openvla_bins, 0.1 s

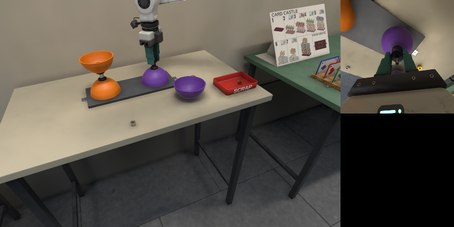R -70 -226 871, 5 79 61, 47 -55 69, 33. Base. Camera 461, -5 -79 -61

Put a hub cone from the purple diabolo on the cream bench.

128 122 124 128 128 128 0 128 128 128
